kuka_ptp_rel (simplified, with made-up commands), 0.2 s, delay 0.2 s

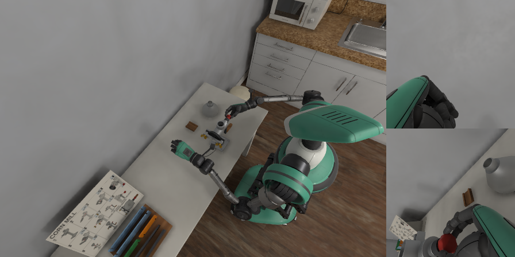R joints 18 59 -29 117 103 -23 62, 471 -87 201, 0 100 1, 92 0 -40, 25, tips 16 27 124, 24 66 125, 6 68 125, -10 43 56, -22 42 51. L joints 18 24 8 122 19 -41 19, 589 298 335, 85 -12 -52, -53 -15 -83, 0, tips 21 -44 80, 17 -48 124, 6 -44 75, -10 -40 66, -22 -39 59. Torso joints 299. Base. Camera 167 568 1257, 36 -36 -86, -80 -59 -9

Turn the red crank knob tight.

R: PTP_REL {A1 6.42, A2 -1.34, A3 -2.31, A4 -2.62, A5 1.58, A6 -11.42, A7 13.24}
R: GRIP(9.8)
